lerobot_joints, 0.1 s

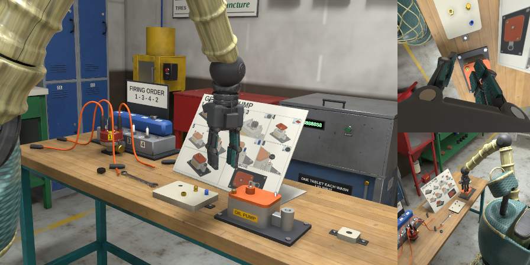R joints 157 17 2 121 -26 -39 130, 614 -293 154, 0 0 -100, 92 -40 0, 40. Torso joints 546. Camera -68 -946 447, 66 72 -23, 74 -67 3
{"j1.pos": 157.4, "j2.pos": 16.6, "j3.pos": 1.9, "j4.pos": 121.2, "j5.pos": -25.9, "j6.pos": -38.6, "j7.pos": 129.5, "grip.pos": 36, "t1.pos": 545.6}

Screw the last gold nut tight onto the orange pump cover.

{"j1.pos": 156.5, "j2.pos": 21.3, "j3.pos": 7.6, "j4.pos": 122.0, "j5.pos": -35.0, "j6.pos": -41.2, "j7.pos": 113.0, "grip.pos": 36, "t1.pos": 545.0}
